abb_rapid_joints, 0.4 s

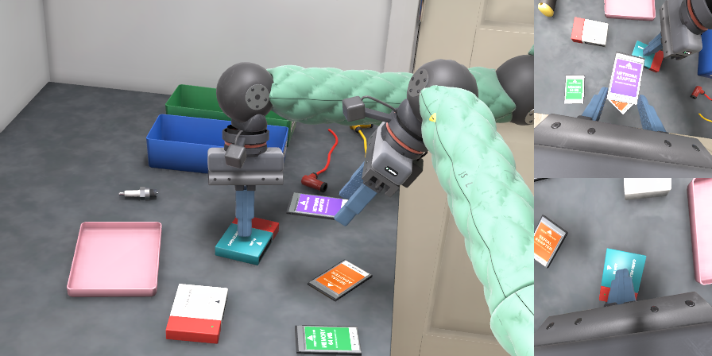R joints 33 5 -39 77 39 -95 109, 784 78 836, -9 25 -96, 94 34 0, 0. L joints 27 38 -56 125 16 -92 67, 625 122 939, 50 4 -87, 9 -100 1, 53. Torso joints 871. Camera 492 1126 1570, 21 -83 -51, -96 -27 4
T_ROB_R: MoveAbsJ [33.0,4.8,-39.0,77.3,38.5,-95.4,109.4], vmax, fine, tool0;
T_ROB_R: g_MoveTo 0.0;
T_ROB_L: MoveAbsJ [27.0,38.1,-56.5,124.9,15.8,-92.0,67.5], vmax, fine, tool0;
T_ROB_L: g_MoveTo 52.8;
Set_torso [871.4];

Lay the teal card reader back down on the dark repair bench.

T_ROB_R: MoveAbsJ [30.6,6.5,-35.8,82.1,36.7,-96.5,117.1], vmax, fine, tool0;
T_ROB_R: g_MoveTo 66.7;
T_ROB_L: g_MoveTo 42.9;
